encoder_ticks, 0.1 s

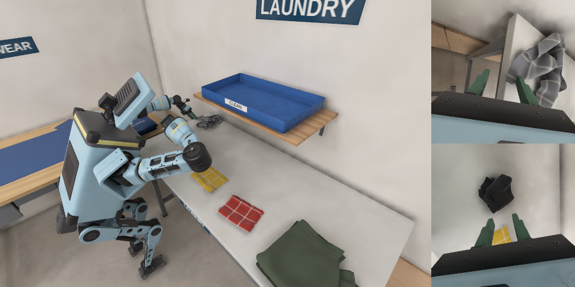R joints 143 46 -91 133 -99 84 0, 456 -146 150, 47 8 -88, 88 -3 47, 39. L joints 112 28 -75 30 107 -61 -2, 779 311 1, 44 -45 -78, -3 -88 48, 58. Torso joints 324. Base. Camera -6 -1035 860, 48 65 -59, 78 -62 -6
3670,2567,1010,3564,923,3003,2045,39,3322,2362,1193,2384,3264,1357,2020,58,324,0,0,2048

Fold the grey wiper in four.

3670,2566,1009,3562,923,3003,2044,39,3322,2349,1195,2347,3264,1349,1997,57,324,0,0,2048
